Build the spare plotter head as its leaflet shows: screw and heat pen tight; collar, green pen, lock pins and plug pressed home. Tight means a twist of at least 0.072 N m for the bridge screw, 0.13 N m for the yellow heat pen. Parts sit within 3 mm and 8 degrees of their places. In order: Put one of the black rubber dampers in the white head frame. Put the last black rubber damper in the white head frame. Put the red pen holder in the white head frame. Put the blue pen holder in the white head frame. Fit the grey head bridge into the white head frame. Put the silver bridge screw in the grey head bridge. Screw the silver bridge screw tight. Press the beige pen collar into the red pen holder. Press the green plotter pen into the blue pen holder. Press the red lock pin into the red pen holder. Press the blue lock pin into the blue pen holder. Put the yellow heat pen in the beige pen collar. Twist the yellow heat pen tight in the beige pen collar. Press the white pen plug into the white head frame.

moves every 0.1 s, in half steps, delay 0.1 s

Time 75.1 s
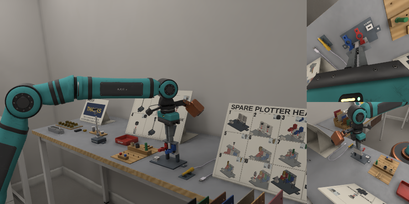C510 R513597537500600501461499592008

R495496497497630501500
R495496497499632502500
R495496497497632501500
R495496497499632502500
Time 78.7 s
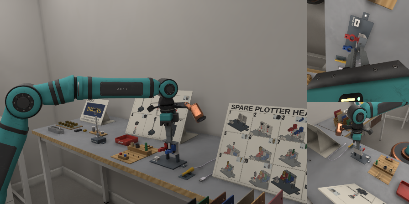C510 R512597537500600500509500600014

R498498499500370500500
R498498499500370500500
R498498499502370501500
R497496501502370501500
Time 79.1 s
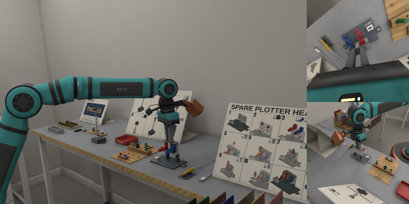C510 R512597537500600499444501583014

R497496501502370501500
R497496501502370501500
R498498499500370500500
R498498499500370500500
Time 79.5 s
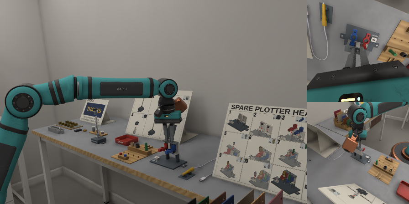C510 R512597537500600500400500510014

R498498499500368500500
R497496501502368501500
R497498501499370502500
R497498501499370502500
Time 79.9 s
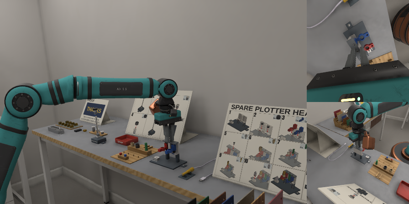C510 R512597537500600500417501444014

R497498501500370500500
R498496499500370500500
R498496499500376500500
R497498501499412502500
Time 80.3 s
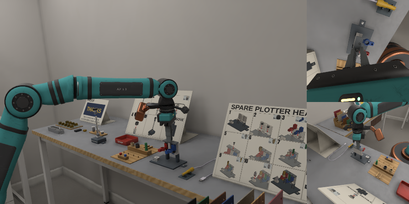C510 R512597537500600501480501402014

R497498501
hold
hold
hold
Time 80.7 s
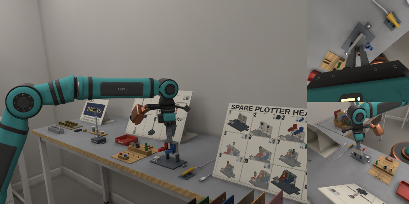C510 R512597537499600500509500400014

R497498501499500497486
hold
hold
hold
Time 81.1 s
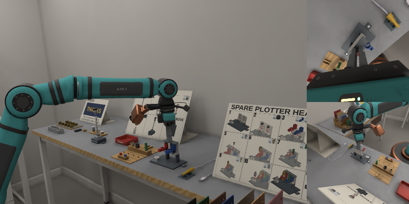C510 R512597537500600500509500400008

R498498499500508500500
R498498499500544500500
R498498499500586500500
R498498499500616500500
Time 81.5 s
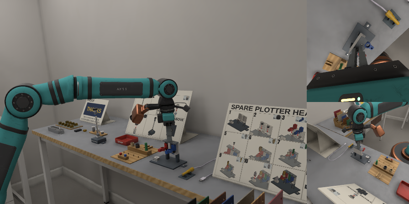C510 R512597537500600500488500401008

R499498497500628500500
R499498497502632501500
R497496496500632500500
R497496496500632500500
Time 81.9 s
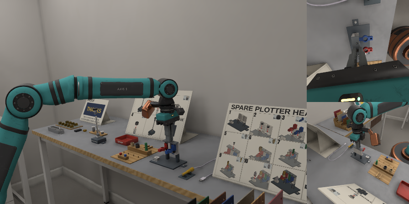C510 R512597537500600500429500430008

R497496496498632499500
R497496496498632499500
R497496496498632499500
R495496496498630499500
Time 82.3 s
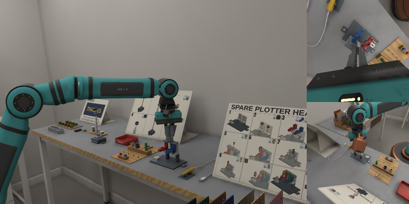C510 R513597537499600500401499510008

R495496496498630499500
R495496496498632499500
R495496496498632499500
R495496496497632501500
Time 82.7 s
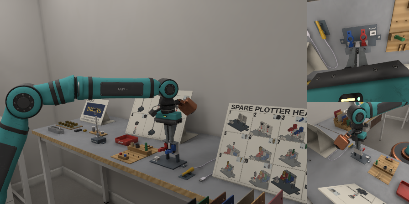C510 R513597537500600501436499577008

R493496497497630501500
R493496497497632501500
R493496497497632501500
R493496497499632502500
